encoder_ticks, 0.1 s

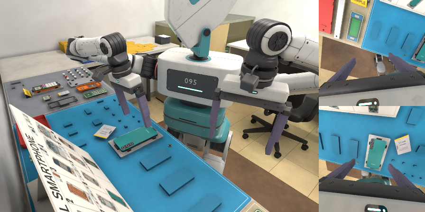R joints 118 46 -87 113 -55 94 -84, 345 -131 112, -8 19 -98, -41 -90 -15, 128. L joints 130 45 -95 100 -58 107 -122, 393 213 171, 0 0 -100, 0 -100 0, 128. Torso joints 209. Base. Camera 840 198 514, -77 -37 -52, -44 90 0
3389,2569,1056,3335,1426,3113,1089,128,3528,2558,962,3180,1393,3269,665,128,209,0,0,2048

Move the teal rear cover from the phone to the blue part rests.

3389,2566,1056,3334,1425,3115,1090,128,3528,2559,962,3180,1393,3269,665,128,209,0,0,2048
